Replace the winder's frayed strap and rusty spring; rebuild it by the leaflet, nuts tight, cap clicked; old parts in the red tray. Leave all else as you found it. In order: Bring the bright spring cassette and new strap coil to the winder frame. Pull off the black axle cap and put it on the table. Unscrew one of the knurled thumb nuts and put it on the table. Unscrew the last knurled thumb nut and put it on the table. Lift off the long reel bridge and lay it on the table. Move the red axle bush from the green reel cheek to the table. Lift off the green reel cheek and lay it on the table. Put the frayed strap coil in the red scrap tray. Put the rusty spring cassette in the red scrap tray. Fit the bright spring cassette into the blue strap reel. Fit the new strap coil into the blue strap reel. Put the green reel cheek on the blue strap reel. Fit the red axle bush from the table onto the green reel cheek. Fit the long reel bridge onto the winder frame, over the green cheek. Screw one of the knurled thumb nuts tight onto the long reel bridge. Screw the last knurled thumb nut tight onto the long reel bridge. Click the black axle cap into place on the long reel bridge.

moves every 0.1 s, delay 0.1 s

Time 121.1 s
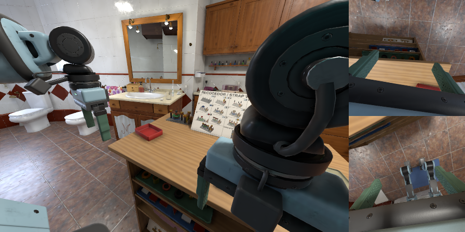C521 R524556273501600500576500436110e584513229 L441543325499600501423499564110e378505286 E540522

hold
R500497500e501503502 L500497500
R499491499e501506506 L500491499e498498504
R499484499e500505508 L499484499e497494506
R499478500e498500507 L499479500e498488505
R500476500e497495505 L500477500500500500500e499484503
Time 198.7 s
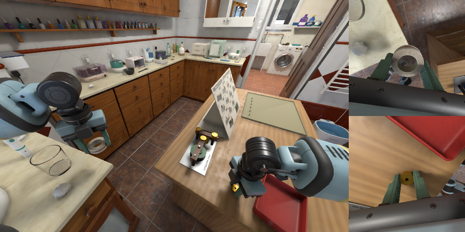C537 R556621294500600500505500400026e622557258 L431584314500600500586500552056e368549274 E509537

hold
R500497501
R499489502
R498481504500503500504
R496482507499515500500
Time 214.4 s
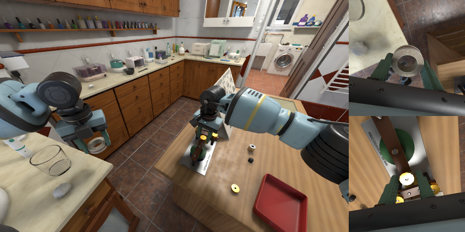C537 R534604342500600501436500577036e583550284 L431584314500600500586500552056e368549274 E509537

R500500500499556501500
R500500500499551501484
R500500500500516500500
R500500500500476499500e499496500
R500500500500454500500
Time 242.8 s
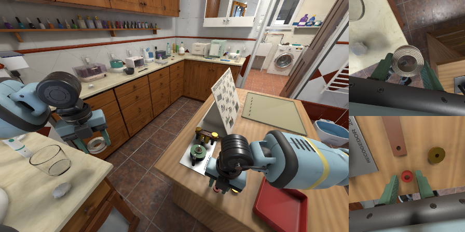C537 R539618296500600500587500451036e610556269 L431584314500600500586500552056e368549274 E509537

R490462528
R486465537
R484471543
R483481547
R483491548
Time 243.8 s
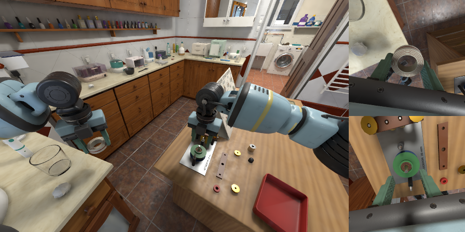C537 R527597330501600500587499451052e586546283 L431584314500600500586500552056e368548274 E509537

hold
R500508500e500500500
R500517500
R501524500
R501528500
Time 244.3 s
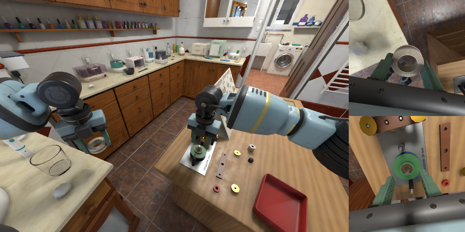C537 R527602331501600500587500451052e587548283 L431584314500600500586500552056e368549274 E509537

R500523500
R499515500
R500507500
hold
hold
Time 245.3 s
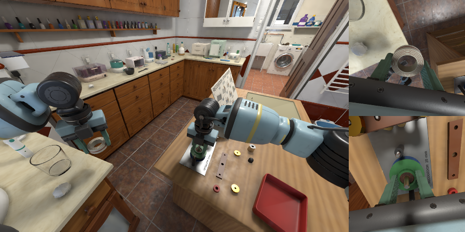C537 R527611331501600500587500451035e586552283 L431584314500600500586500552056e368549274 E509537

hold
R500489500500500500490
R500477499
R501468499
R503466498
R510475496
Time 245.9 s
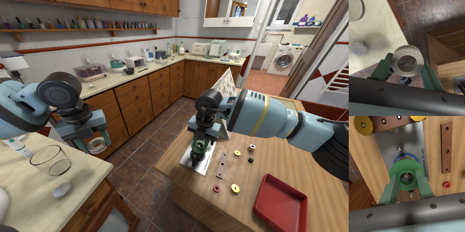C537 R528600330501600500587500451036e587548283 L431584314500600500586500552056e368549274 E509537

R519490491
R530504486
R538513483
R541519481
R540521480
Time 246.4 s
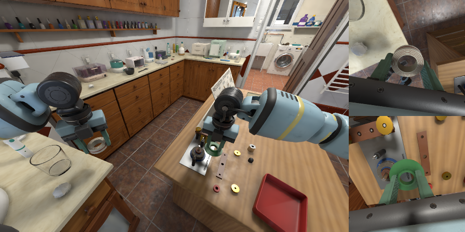C537 R542600323500600501587500451035e600546277 L431584314500600500586500552056e368549274 E509537

R540523481
R540523481e533507472
R539523481
R536522483
R527522487
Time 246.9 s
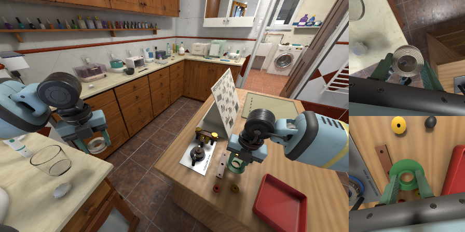C537 R564612313500600500587500451035e618552263 L431584314500600500586500552056e368549274 E509537

R516520492
R507517497
R502512500
R500506500
hold
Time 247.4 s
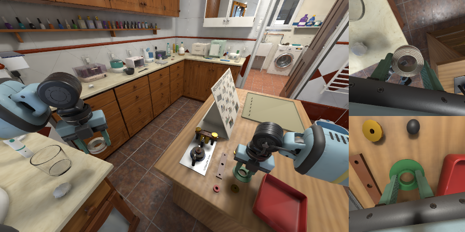C537 R570621310501600500587499451035e624556256 L431584314500600500586500552056e368549274 E509537

hold
R500501500500500501513
R500500500
hold
R499497500
R499489500
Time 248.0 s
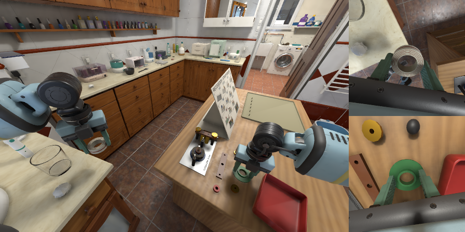C537 R570621310500600500587500451048e624556256 L431584314500600500586500552056e368549274 E509537

R499480501
R495475503
R489474505500500499526
R477478511
R467482516e478490525
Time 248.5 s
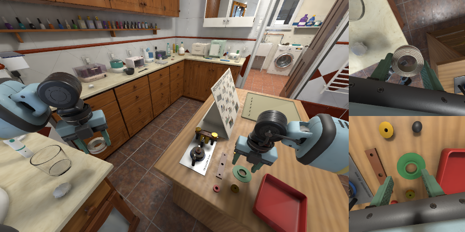C537 R567609311501600500587500451065e623552258 L431584314500600500586500552056e368549274 E509537

R461483518e471489529
R459482519
R458484520
R458488520
R457491520
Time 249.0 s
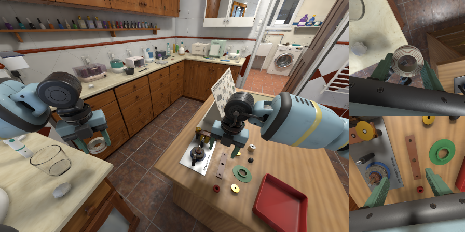C537 R545600322501600500587499451074e606547273 L431584314500600500586500552056e368549274 E509537

R459494519
R468496515
R478497511
R489499506
hold
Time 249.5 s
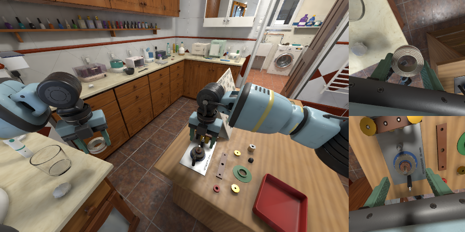C537 R527597330501600500587499451074e587545283 L431584314500600500586500552056e368549274 E509537

hold
hold
hold
R500511500
R500523500
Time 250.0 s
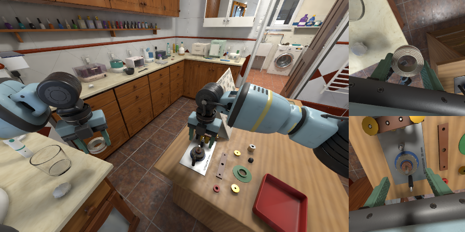C537 R527598331501600500587500451074e587546283 L431584314500600500586500552056e368549274 E509537

R501532500
R500535501
R500529500
R500520500
R500510500
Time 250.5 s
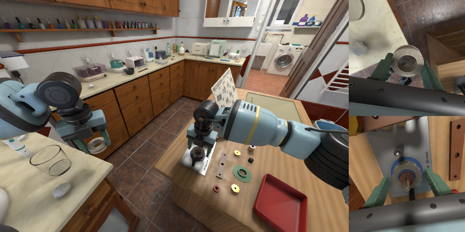C537 R527614330501600500587499451074e586554283 L431584314500600500586500552056e368549274 E509537

hold
hold
R500500500500500500477
hold
hold
hold
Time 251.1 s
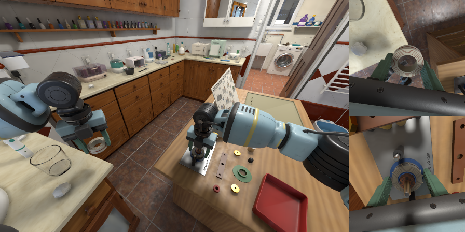C537 R527616331501600500587500451058e586555283 L431584314500600500586500552056e368549274 E509537

hold
hold
R500488499500500500490
R500474500
R500461500
R501456499e502474500
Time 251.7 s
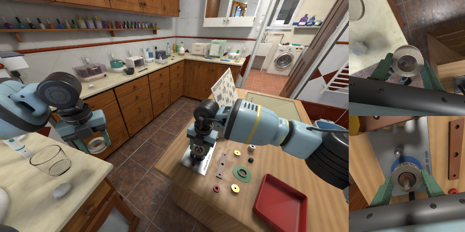C537 R527610331501600501587500451057e586552283 L431584314500600500586500552056e368549274 E509537

R505463496
R511477490
R522493480
R531503472
R536508467
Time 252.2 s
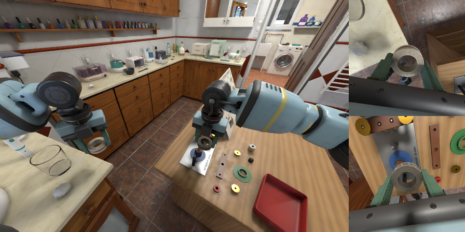C537 R533594326501600501587500451057e594544280 L431584314501600500586500552056e368549274 E509537

R538510466
R539511465
R539511465
R539511465
R539511464e534502461
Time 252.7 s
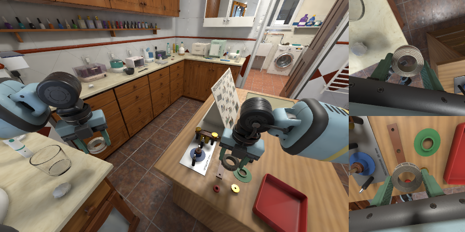C537 R553599307501600501587500451057e617547264 L431584314501600500586500552056e368549274 E509537

R539510465
R538510465
R538510465
R537510467
R530508473
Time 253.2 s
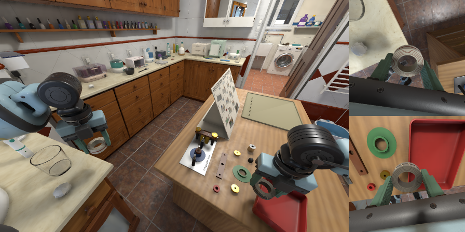C537 R574606287501600501587500451057e634549240 L431584314500600500586500552056e368549274 E509537

R520505481
R510502491
R503501498
hold
R500500500
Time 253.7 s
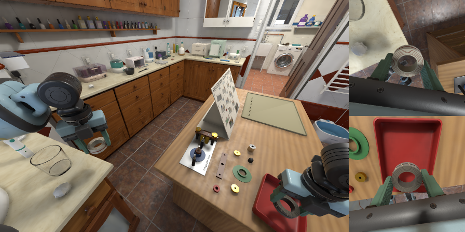C537 R584608278501600500587500451057e639550226 L431584314500600500586500552056e368549274 E509537

R500501499
R497507496
R495514494
R496521496
R499524499
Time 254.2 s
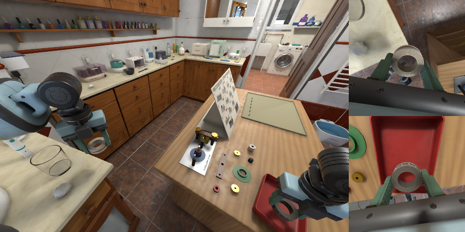C537 R583612277501600500587499451057e639552226 L431584314500600500586500552056e368549274 E509537

R500520500
R500513500
R500506500
hold
hold
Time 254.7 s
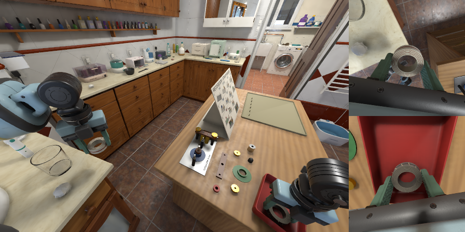C537 R583619277501600500587499451057e639554227 L431584314500600500586500552056e368549274 E509537

R500502500500500500511
R500500500
hold
R500497500
R500488500e501491500
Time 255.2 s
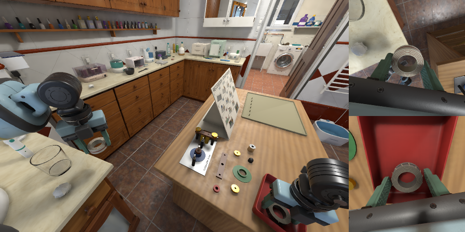C537 R582619276501600500587499451068e639554227 L431584314500600500586500552056e368549274 E509537

R499478501e501490500
R495474505e499491506
R490476510500500500475e496492515
R480483520
R470489529
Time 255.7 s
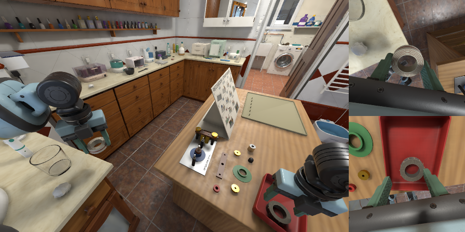C537 R579607280501600501587500451058e638549230 L431584314500600500586500552056e368549274 E509537

R464492534
R462493536
R462493536
R463492536
R462492536e466494538
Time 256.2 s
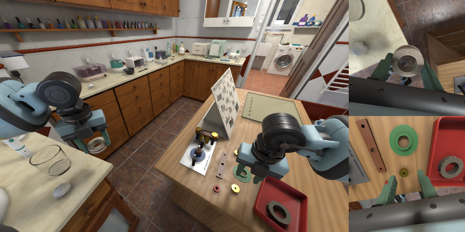C537 R559603299501600500587499451043e625549255 L431584314500600500586500552056e368549274 E509537

R462493536
R462493536
R463493536
R463494536
R464495535
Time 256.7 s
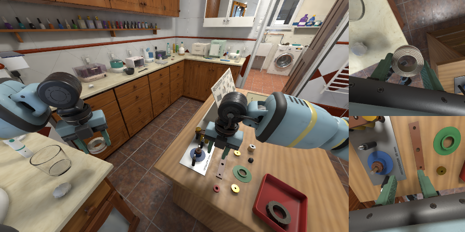C537 R539599319501600500587499451043e603547275 L431584314500600500586500552056e368549274 E509537

R471496528
R481497519
R491498510
hold
hold
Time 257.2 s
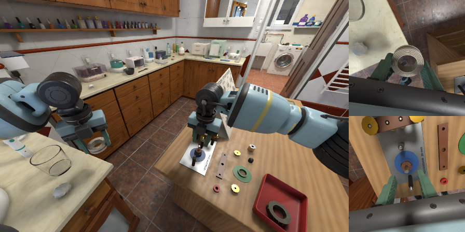C537 R527597330501600500587499451043e587546283 L431584314500600500586500552056e368549274 E509537

hold
R500508500500500500486
R500517501
R500525501
R501527500
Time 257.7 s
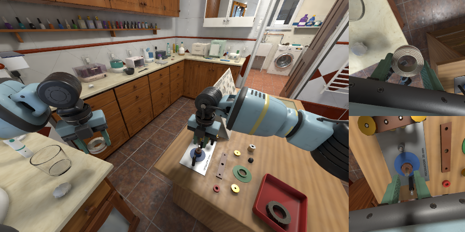C537 R527604331501600500587499451029e586549283 L431584314500600500586500552056e368549274 E509537

R500522499
R500515500
R500510500
R500509500
R500506500
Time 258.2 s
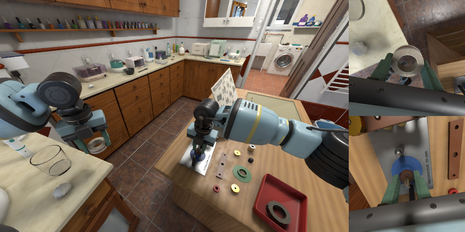C537 R527612331501600500587500451029e586554283 L431584314500600500586500552056e368549274 E509537

hold
R500502500500500500491
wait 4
R500502500500500500490
hold
hold
R500492500
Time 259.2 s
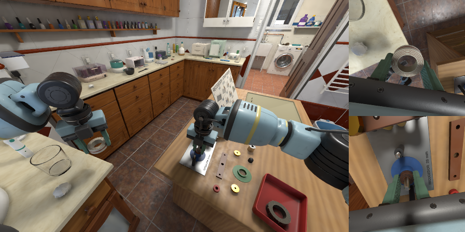C537 R527612331501600500587500451026e586554283 L431584314500600500586500552056e368549274 E509537

R500483500
R500478500
R500481500
R500488500
R500496500
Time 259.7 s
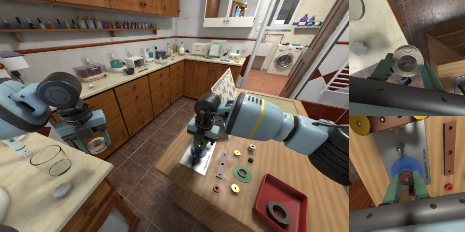C537 R527605331501600500587500451026e587550283 L431584314500600500586500552056e368549274 E509537

hold
hold
R500487500
R500475500e502484499
R504470497
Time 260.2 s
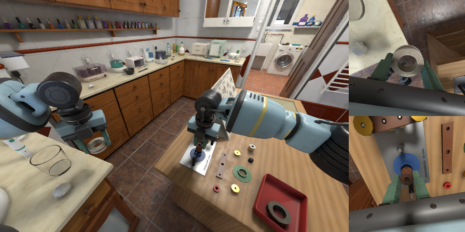C537 R527602331501600500587500451026e587548283 L431584314500600500586500552056e368549274 E509537

R510473493
R520484487
R532498480
R540507474
R544510471
